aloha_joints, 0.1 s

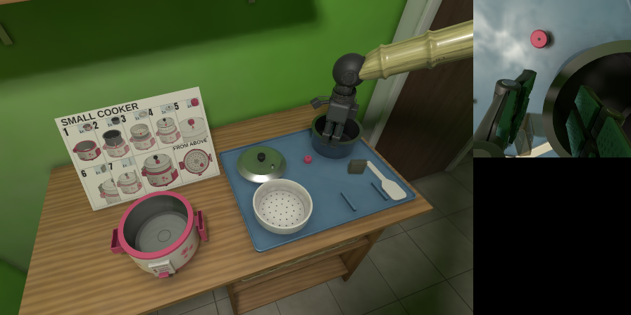R joints 142 54 27 113 112 65 8, 661 -381 940, -1 1 -100, 51 -86 -1, 46. Torso joints 582. Base. Camera 267 184 1531, 61 -32 -73, -52 -85 -6
[2.471, 0.934, 0.478, 1.969, 1.950, 1.137, 0.135, 0.41, 0.582, 0.000, 0.000, 0.000]

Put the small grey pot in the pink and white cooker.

[2.461, 0.934, 0.475, 1.971, 1.942, 1.123, 0.139, 0.41, 0.582, 0.000, 0.000, 0.000]
